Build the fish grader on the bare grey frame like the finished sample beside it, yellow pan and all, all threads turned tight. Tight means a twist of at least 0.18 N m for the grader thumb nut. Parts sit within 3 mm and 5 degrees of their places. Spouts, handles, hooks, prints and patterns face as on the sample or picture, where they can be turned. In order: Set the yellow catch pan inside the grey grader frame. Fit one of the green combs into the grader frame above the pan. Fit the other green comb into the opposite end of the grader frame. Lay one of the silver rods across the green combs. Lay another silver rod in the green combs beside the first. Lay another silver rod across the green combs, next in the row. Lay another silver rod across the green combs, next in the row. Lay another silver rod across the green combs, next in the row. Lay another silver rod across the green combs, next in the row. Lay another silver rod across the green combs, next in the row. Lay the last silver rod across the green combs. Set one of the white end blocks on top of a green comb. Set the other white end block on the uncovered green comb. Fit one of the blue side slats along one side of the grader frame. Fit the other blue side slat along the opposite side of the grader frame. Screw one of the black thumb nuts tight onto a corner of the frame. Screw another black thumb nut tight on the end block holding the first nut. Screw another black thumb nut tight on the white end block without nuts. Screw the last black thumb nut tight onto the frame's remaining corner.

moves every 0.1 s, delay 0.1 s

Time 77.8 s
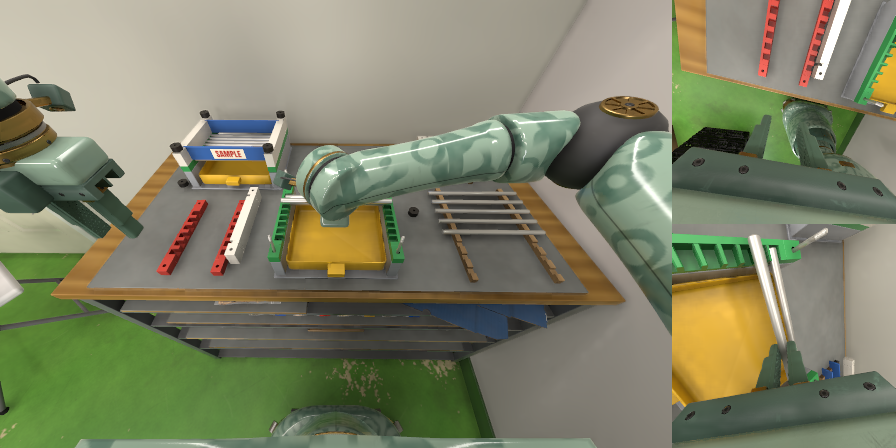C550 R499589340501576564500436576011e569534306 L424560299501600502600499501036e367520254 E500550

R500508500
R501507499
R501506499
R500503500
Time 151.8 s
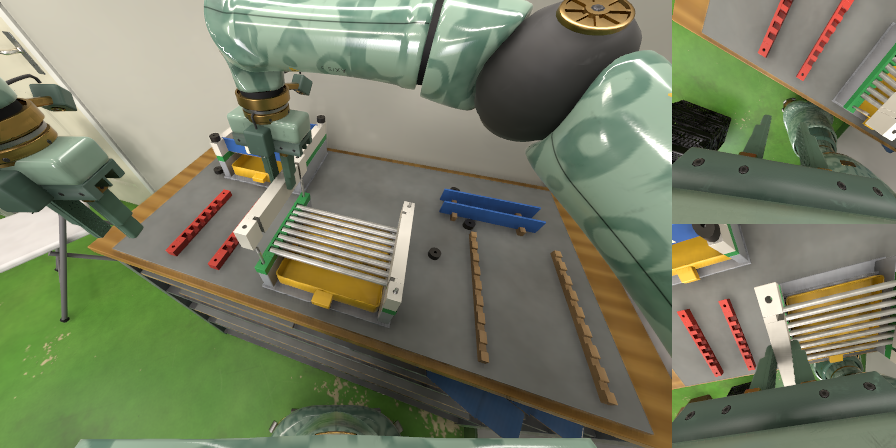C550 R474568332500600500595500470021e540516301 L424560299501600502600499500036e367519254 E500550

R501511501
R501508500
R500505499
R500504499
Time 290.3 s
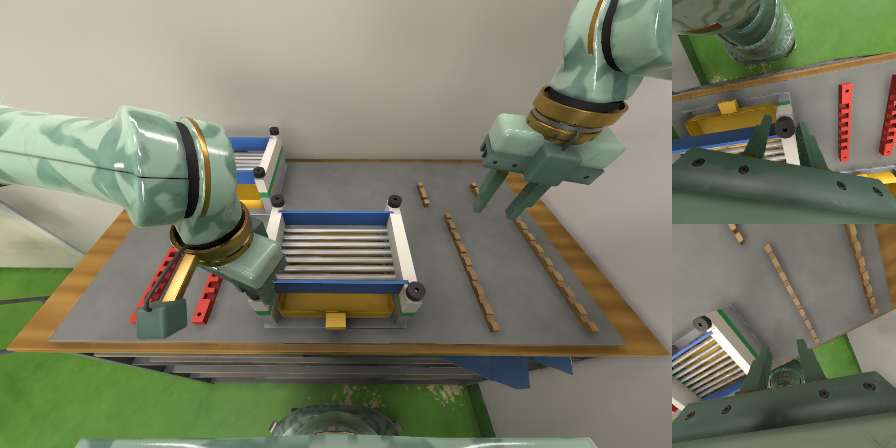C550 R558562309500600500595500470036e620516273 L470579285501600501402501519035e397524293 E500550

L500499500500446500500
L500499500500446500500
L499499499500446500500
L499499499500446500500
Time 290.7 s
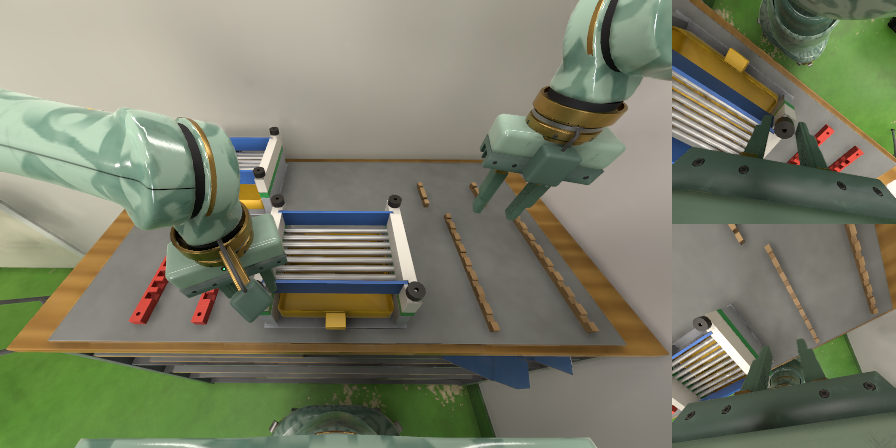C550 R558562309500600500595500470036e620516273 L470579285501600501419501441035e398515291 E500550

L500500499500445500500
L500500499500446500500
L500499499500446500500
L500499499500446499500
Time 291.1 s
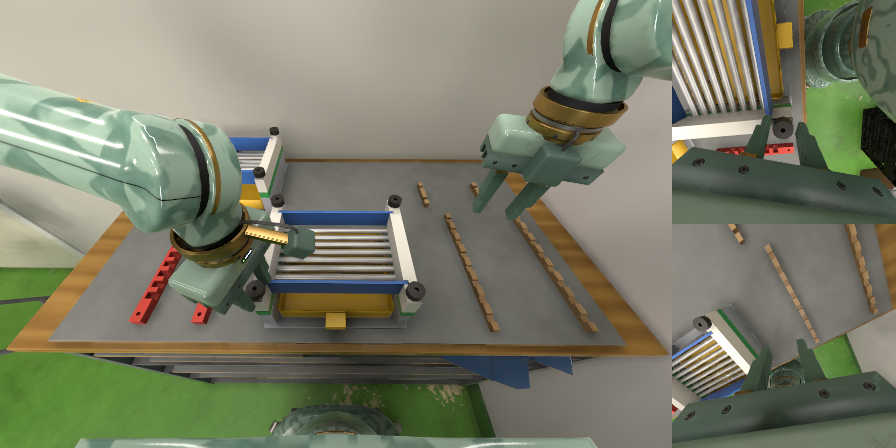C550 R558562309500600500595500470036e620516273 L470580285501600501488501401035e400506288 E500550

L500499500500446499500
L499499500499445500500
L500499499499445500500
L500500499500446500500
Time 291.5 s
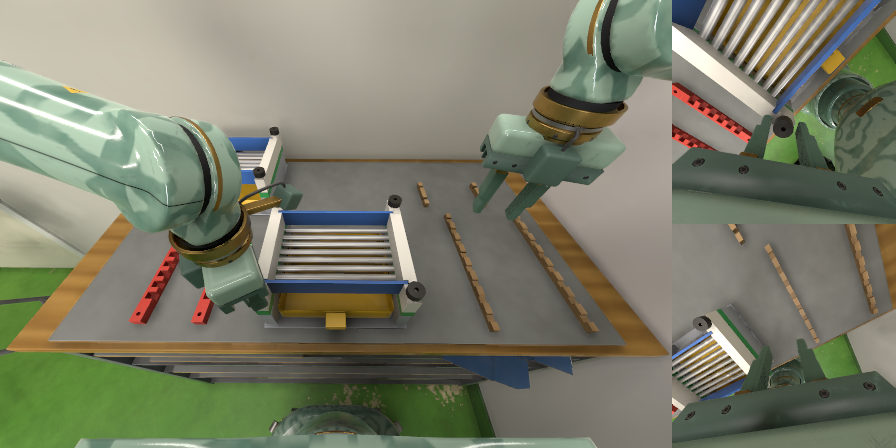C550 R558562309500600500595500470036e620516273 L470579285501600501565500424035e402497284 E500550

L499500499500446500500
L500499499500445500500
L500499499500449500500e506489494
L500499500500469500500
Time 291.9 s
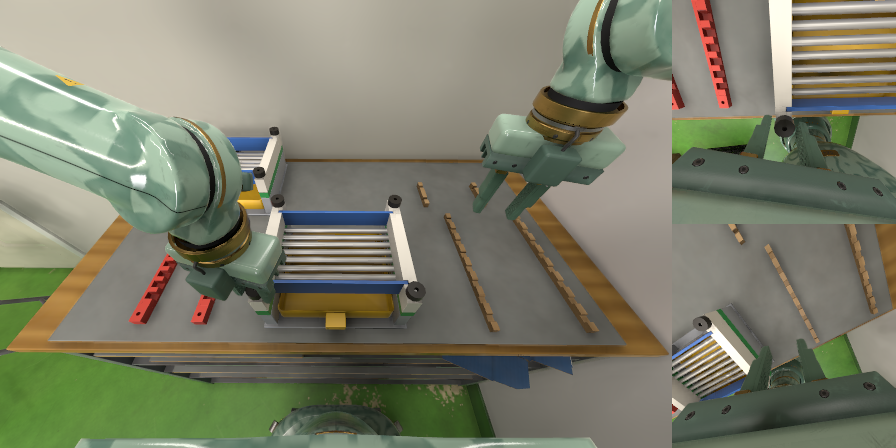C550 R558562309500600500595500470036e620516273 L470579285501600501600499496035e407489280 E500550

L499500500500490500500
hold
L500500499500500500484
hold
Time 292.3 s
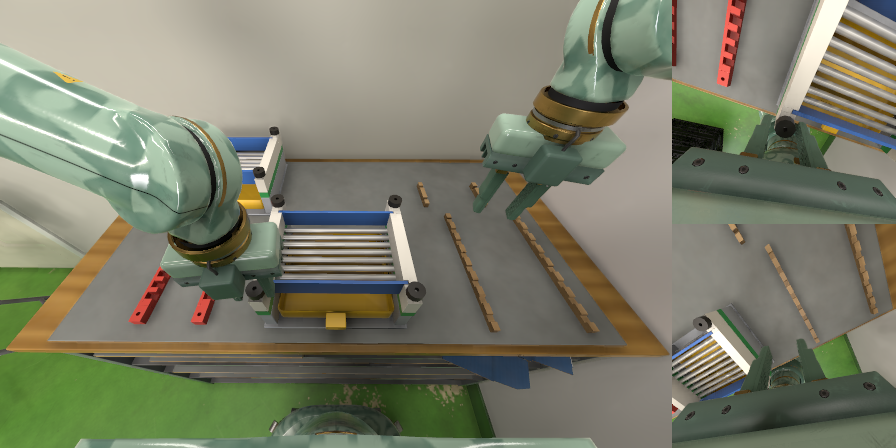C550 R558562309500600500595500470036e620516273 L470579285501600501599499514035e407489280 E500550

hold
hold
L500500500500504500500
L500500500500523500500
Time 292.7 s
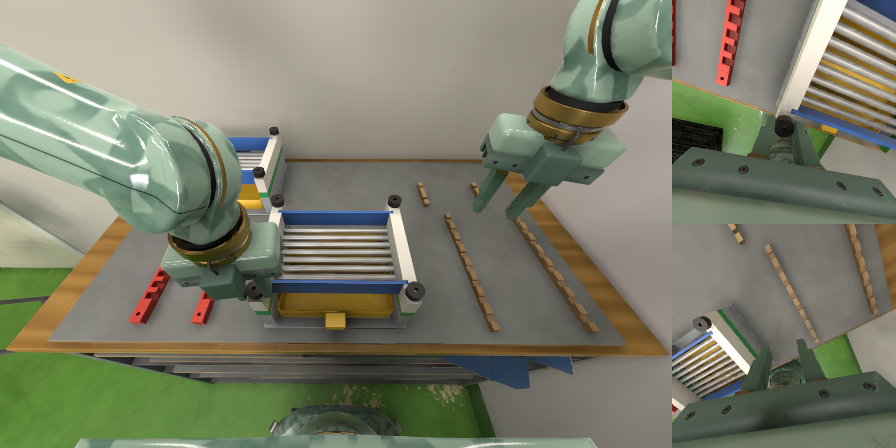C550 R558562309500600500595500470036e620516273 L470579285501600501599498513025e406489280 E500550

L500500500500544500500
L500500500500554500500
L500499500500555500500
L501499500500555500500
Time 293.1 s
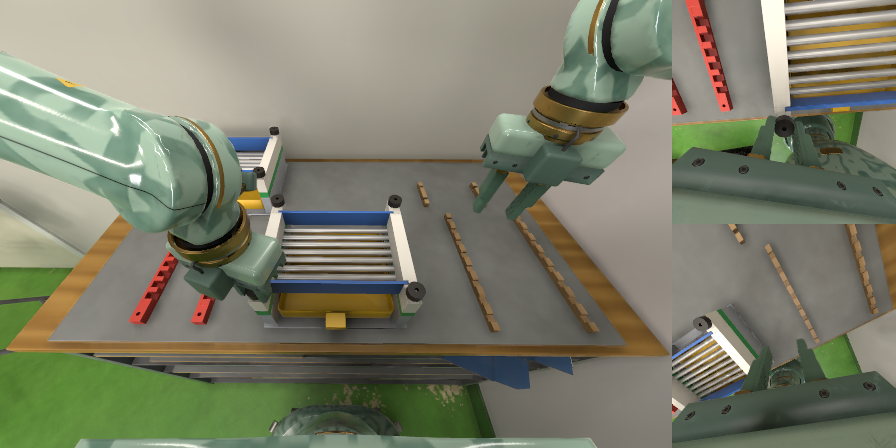C550 R558562309500600500595500470036e621516273 L470579285501600501587499451025e402498284 E500550

L501499500500555500500
L502499499500555500500
L502499499501555500500
L502499499501555500500
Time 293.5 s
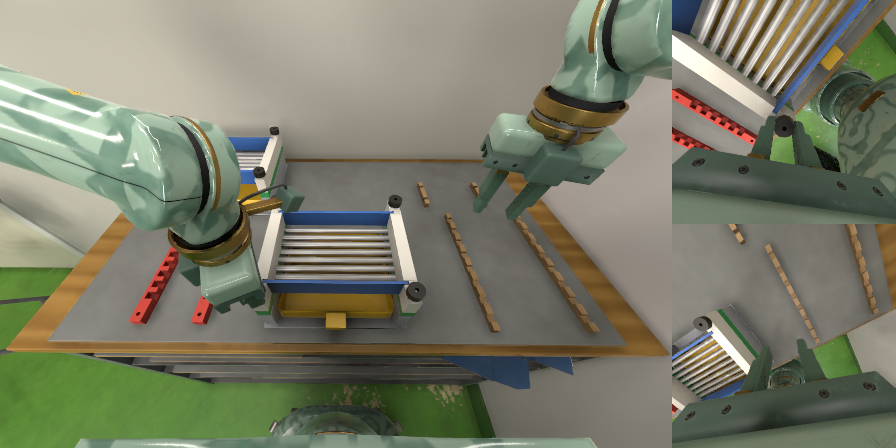C550 R558562309500600500595500470036e621516272 L470579285501600501513500401025e399507288 E500550

L502499499501556500500
L502499499501556500500e497524508
L502499498501555500500
L502499498501555499500
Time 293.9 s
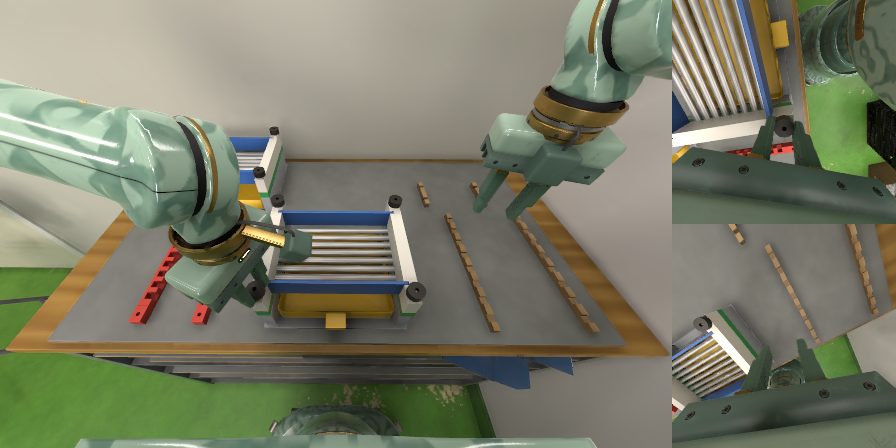C550 R558562309500600500595500470036e621516272 L470579285501600501443501418025e398516291 E500550

L502499498501555499500
L502499498501555499500
L502499498500555499500
L502499497500556499500
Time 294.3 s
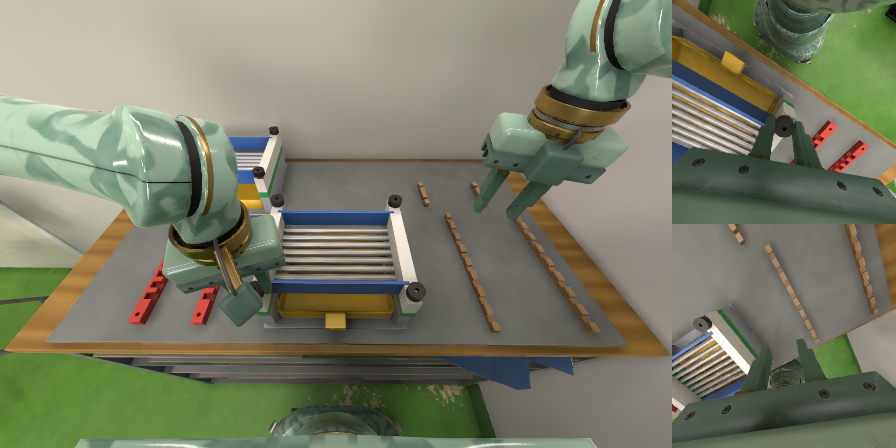C550 R558562309500600500595500470036e620516272 L470579285500600501401501486025e397525293 E500550

L501499497500555499500
L501499498500555499500
L501499498500555500500e503524504
L501498498500555500500
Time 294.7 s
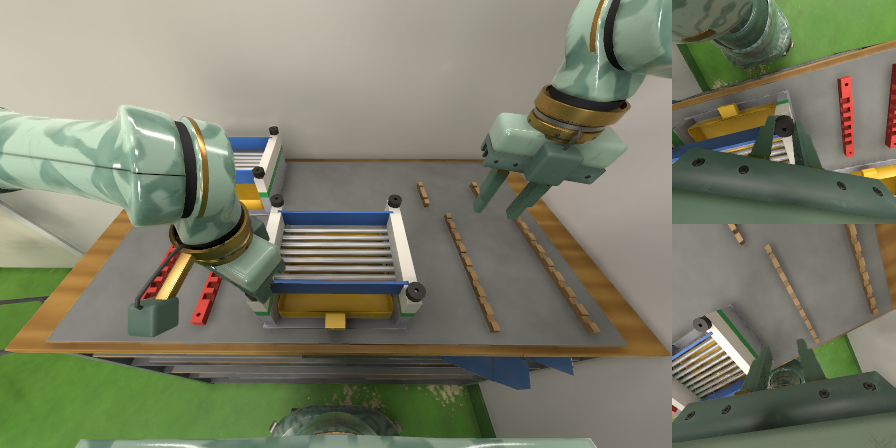C550 R558562309500600500595500470036e620516272 L470579285501600501423500564025e398534295 E500550

L501498498500555500500
L501498498500555500500
L500498499501555500500
L500498499501556500500
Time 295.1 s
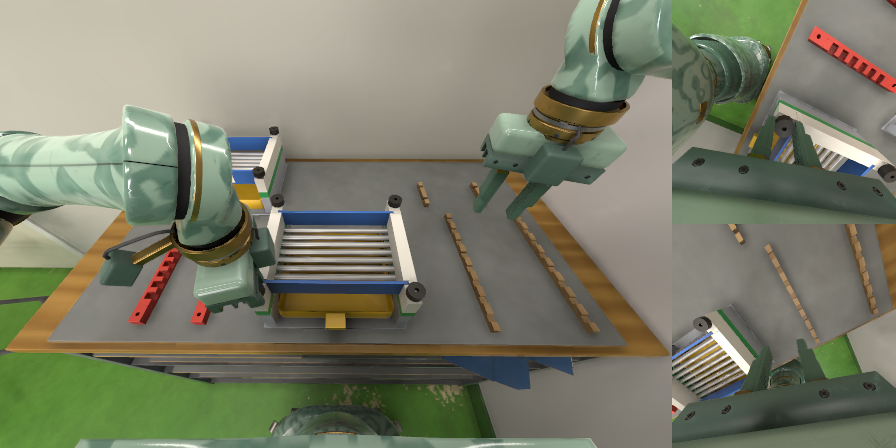C550 R558562309500600500595500470036e620516272 L470579285501600501494499600025e400543296 E500550

L500498500501556500500
L501498500501557500500
L501498500501554500500
L501498500501535500500
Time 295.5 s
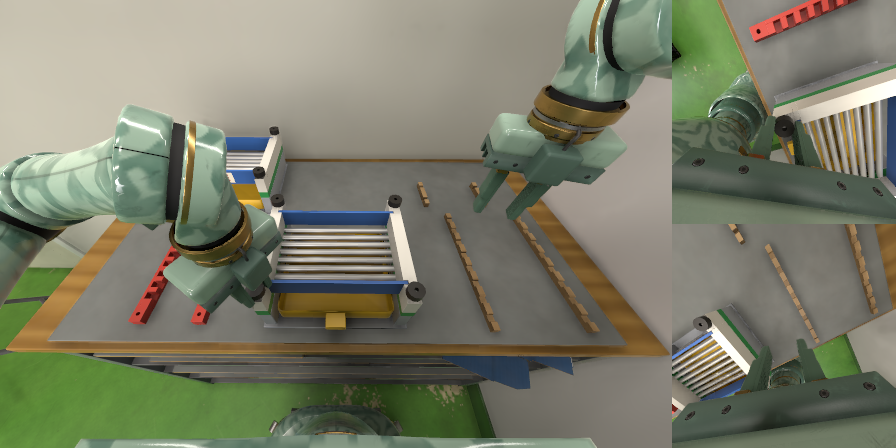C550 R558562309500600500595500470036e621516273 L470580285501600500568499573025e403551296 E500550

hold
hold
hold
L501498501501502500510
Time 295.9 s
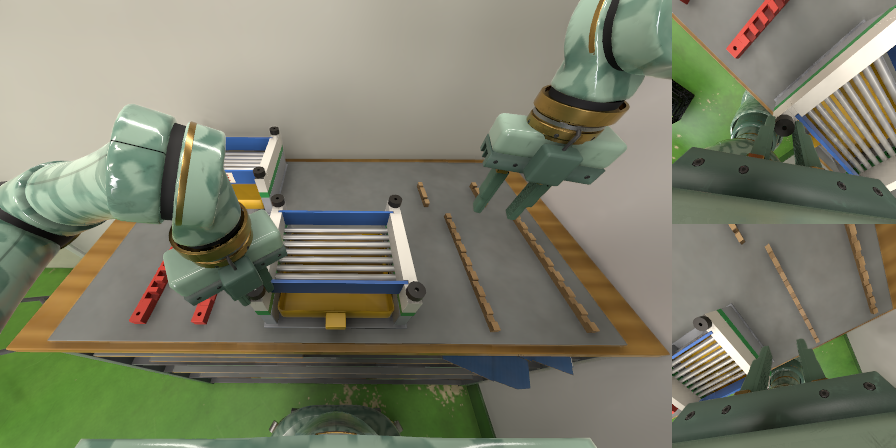C550 R558562309500600500595500470036e621516273 L470579285501600500581499558025e403552296 E500550

hold
L501499501
hold
L499495499
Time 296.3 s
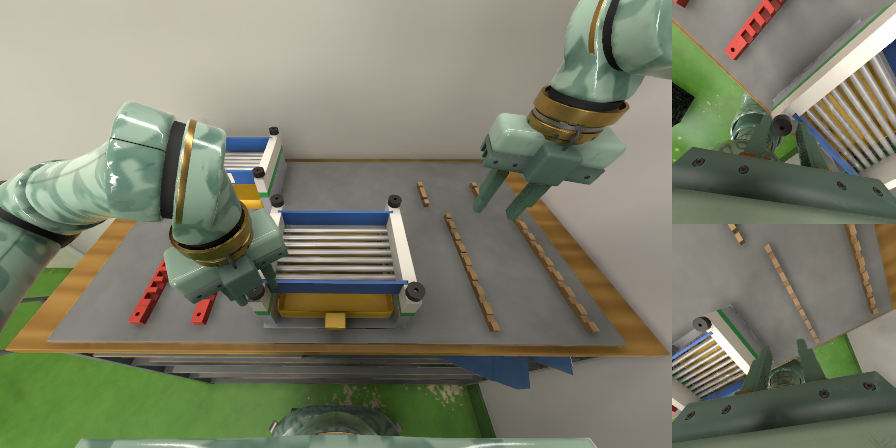C550 R558562309500600500595500470036e620516273 L470579285501600501582498557035e403552296 E500550

L499487499
L499480500500493500500
L497476500500483500500
L495480500499472500500
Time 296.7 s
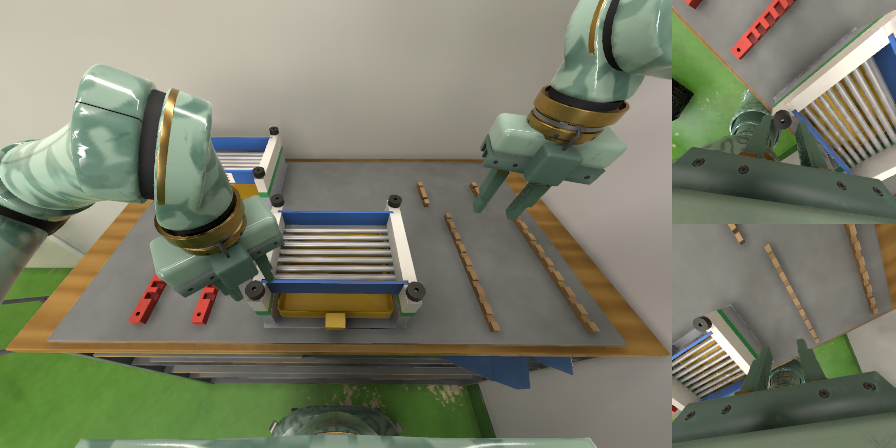C550 R558562309500600500595500470036e620516273 L469571285501600501575498566035e402543297 E500550

L493488501499462500500
L492493502500456500500
L492496502500454500500
L492497502500453499500
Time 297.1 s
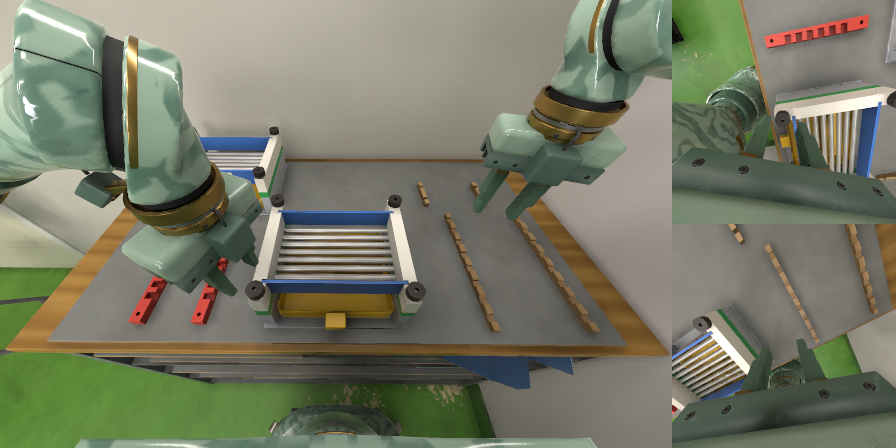C550 R558562309500600500595500470036e620516273 L466568286501600501522499598035e396532293 E500550

L492496502500453499500
L491496502500454500500
L492497502500454500500
L492497502500454499500
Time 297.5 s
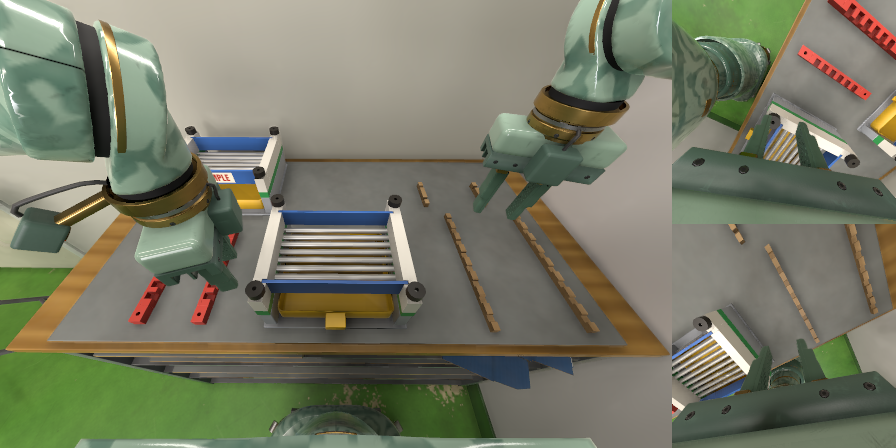C550 R558562309500600500595500470036e620516273 L463567287501600501453500588035e391524288 E500550

L492496502500454499500
L492496501500454500500
L492497501499454500500
L492497502499454500500
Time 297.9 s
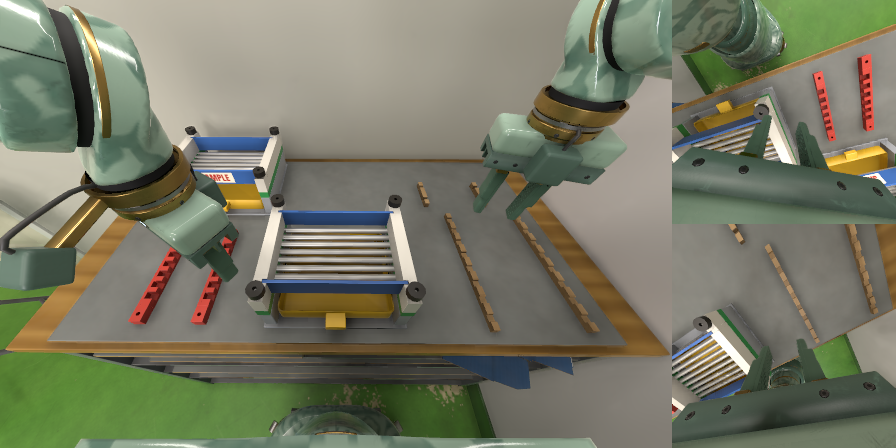C550 R558562309500600500595500470036e620516273 L459565288502600501407501537035e386517282 E500550

L491497502500454500500
L491497502500454500500
L492496501500453500500
L492496501500453500500
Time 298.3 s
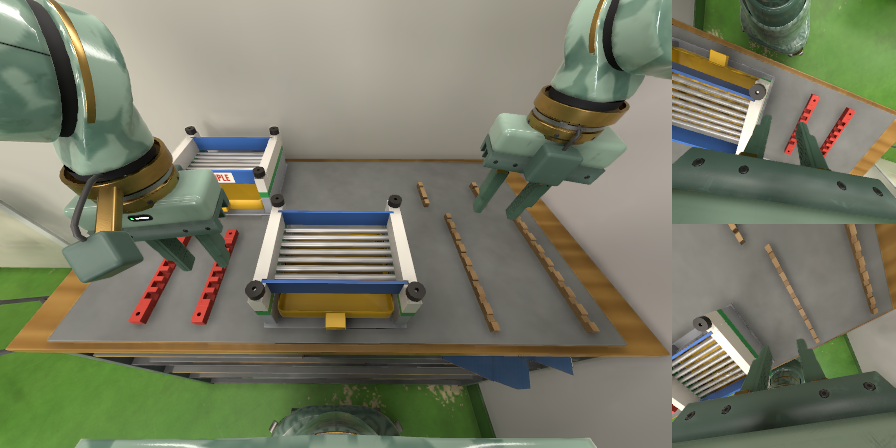C550 R558562309500600500595500470036e620516273 L456564289502600501405502468035e383511276 E500550

L492497502500454500500
L492497502500454500500
L492497502500454500500
L492497501499454500500
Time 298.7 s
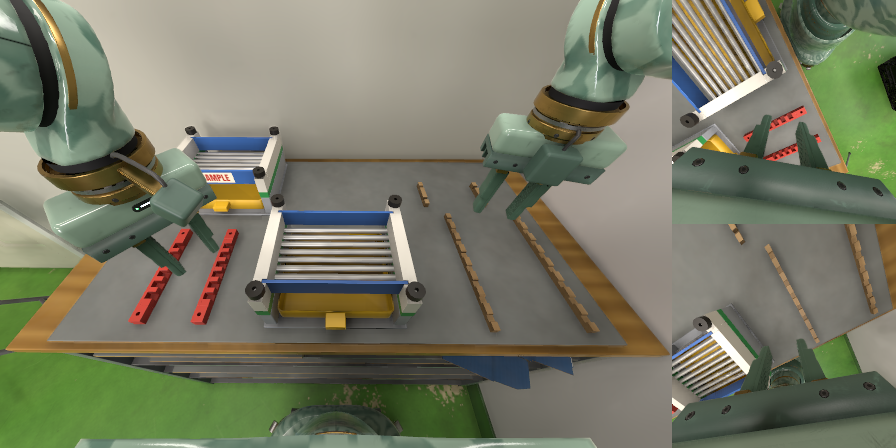C550 R558562309500600500595500470036e620516273 L452563290502600502448502414035e381506271 E500550

L492497501499454500500
L492496502500454500500
L492496502500453500500
L492497501500453500500
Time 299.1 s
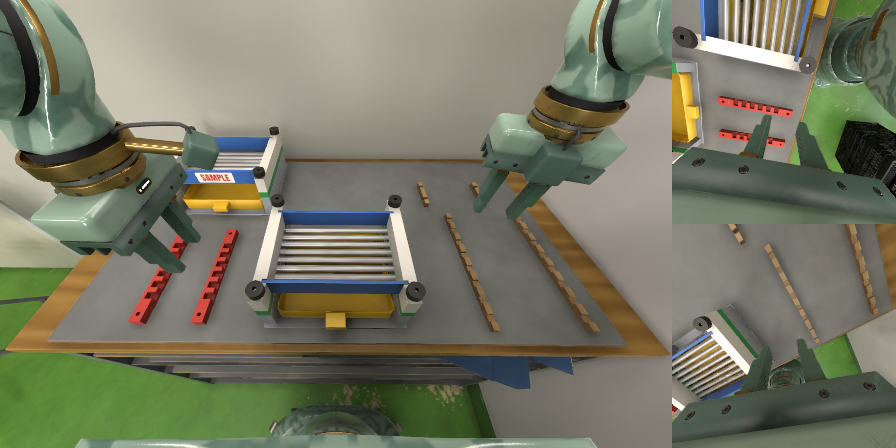C550 R558562309500600500595500470036e620516273 L448562291502600501516501401035e380502265 E500550

L493497501500454500500e498494491
L492497502499454501500e497498494
L492497502499454500500e496502495
L492497502500454500500e495505496
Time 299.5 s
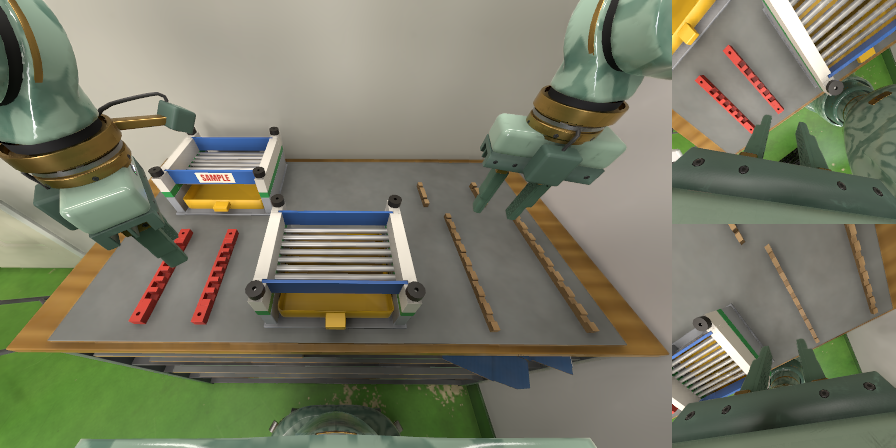C550 R558562309500600500595500470036e620516273 L445560292502600501576499435035e378501262 E500550

L492497502500453500500e496506497
L492497502500453500500e495507497
L492497502500454500500e497504496
L492497502500455500500e496503495
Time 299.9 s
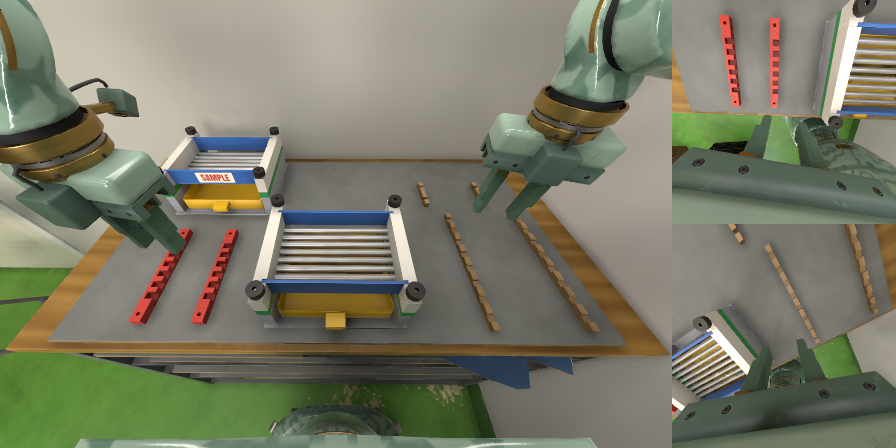C550 R558562309500600500595500470036e620516273 L442559293502600501600498499035e376503260 E500550

L493497502500456500500e497502496
L494497501500462500500e497503497
L496498501500473500500e498504499
L497499500500484500500
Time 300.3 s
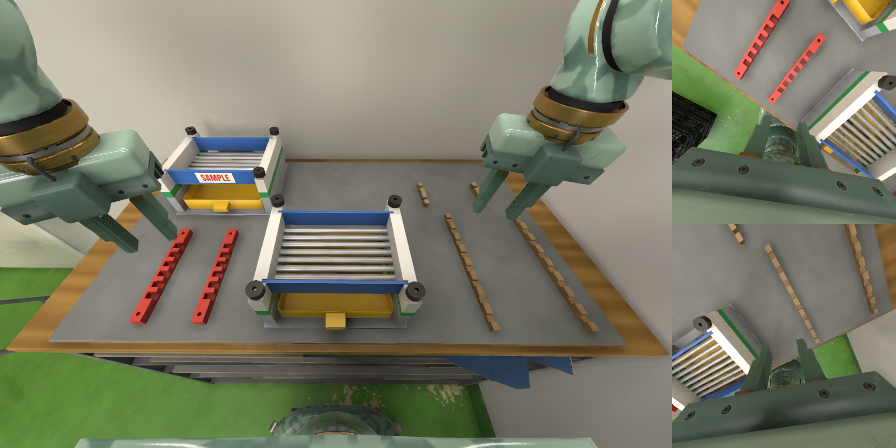C550 R558562309500600500595500470036e620516273 L439558294502600501585498552035e375505259 E500550

L499499500
hold
hold
hold
hold
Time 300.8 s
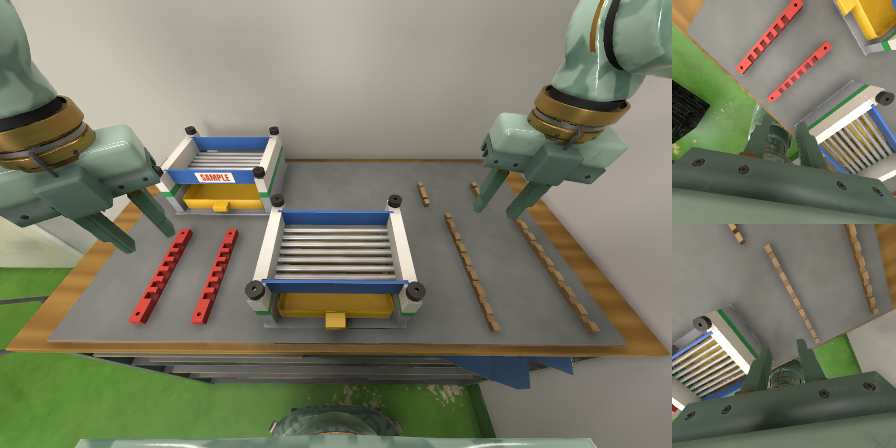C550 R558562309500600500595500470036e620516273 L439558294502600501583498556035e374505258 E500550

hold
hold
L501500499
hold
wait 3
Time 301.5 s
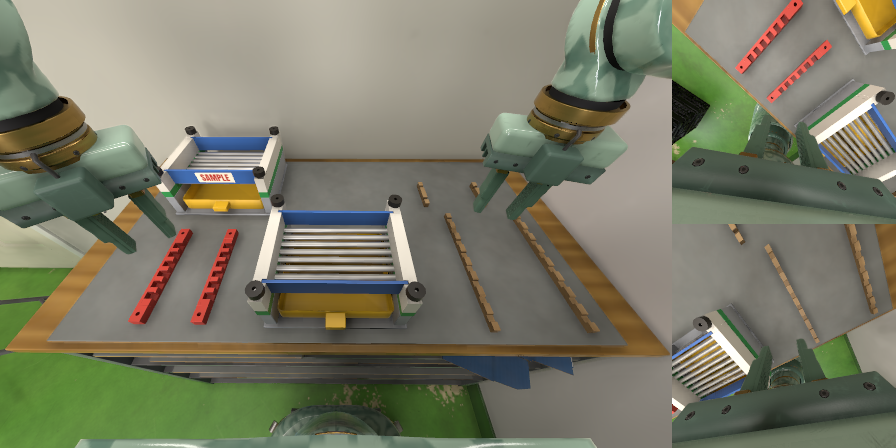C550 R558562309500600500595500470036e620516273 L439558294502600501583498556035e375505259 E500550

hold
hold
hold
hold
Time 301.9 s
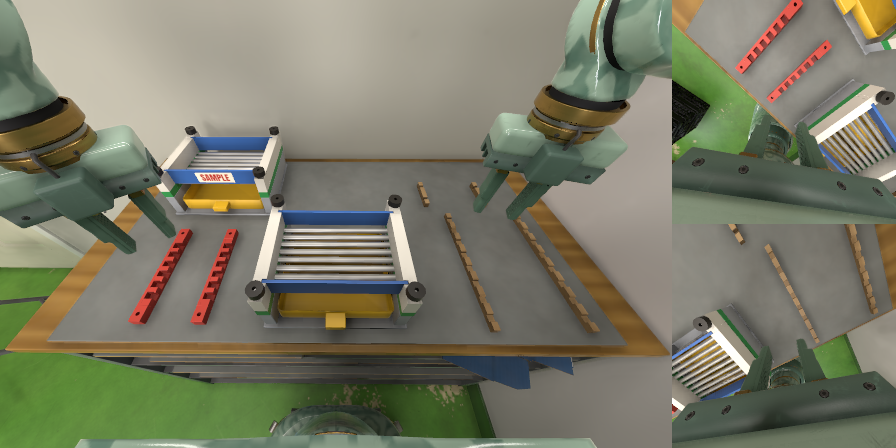C550 R558562309500600500595500470036e620516273 L439558294502600501583498556035e375505259 E500550

hold
hold
hold
hold
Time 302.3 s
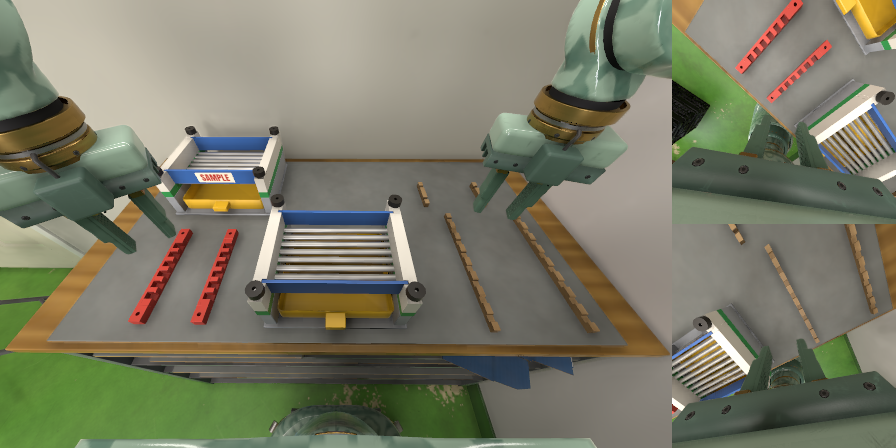C550 R558562309500600500595500470036e620516273 L439558294502600501583498556035e375505259 E500550

done
